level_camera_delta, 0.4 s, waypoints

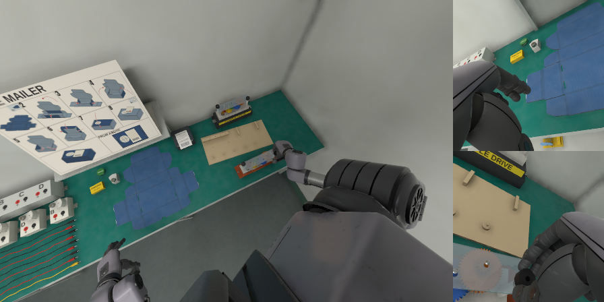R 283 815 306, 1 100 0, -4 0 100, 17, tips 15 29 124, 22 61 125, 5 62 126, -12 42 56, -28 40 51. L -397 723 -166, 0 100 0, 74 0 -67, 96, tips 15 12 123, 26 -105 124, 5 -106 125, -16 -106 122, -40 -102 103. Base. Camera 1729, 0 93 36, 100 0 0

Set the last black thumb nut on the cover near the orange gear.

R500502500500500500486t502517495i499493498m500491497r500500500l500500500 L500500500
